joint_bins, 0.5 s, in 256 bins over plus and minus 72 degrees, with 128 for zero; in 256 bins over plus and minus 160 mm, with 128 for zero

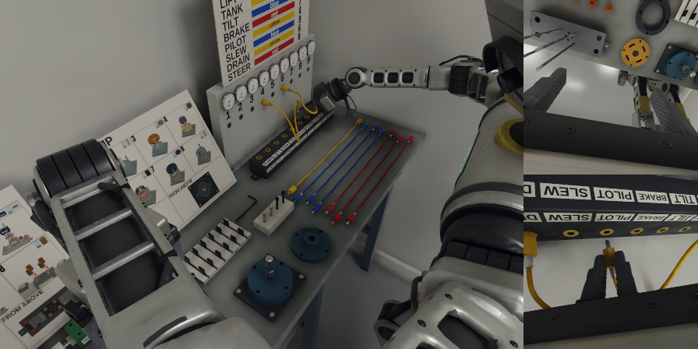R joints 49 61 -59 72 96 -31 -28, 607 -398 94, 71 28 -64, -37 93 0, 13. L joints -16 118 21 100 117 -89 19, 387 406 317, 0 0 -100, 0 -100 0, 110. Torso joints 435. Base. Camera 117 502 735, 45 -60 -67, -82 -57 -4

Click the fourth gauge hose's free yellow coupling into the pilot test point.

122 127 132 126 137 133 118 0 128 128 128 128 128 128 128 255 128 128 128 128
